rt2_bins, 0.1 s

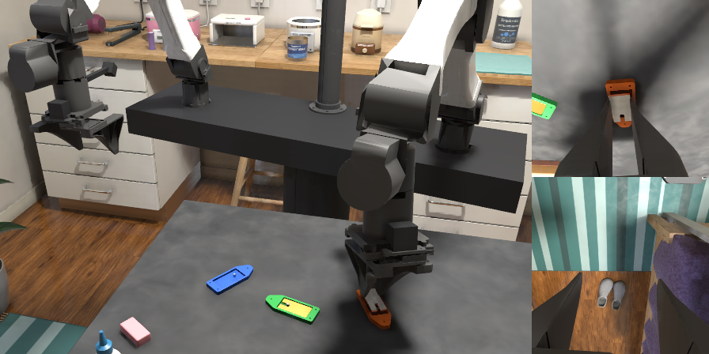R 401 -303 61, 2 3 -100, -13 99 3, 75. L 534 265 24, 22 13 -97, -59 81 -2, 19. Camera 1076 369 464, -80 -38 -46, -43 90 0

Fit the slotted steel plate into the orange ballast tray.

0 128 128 128 128 128 128 0 128 128 128 129 128 128 205
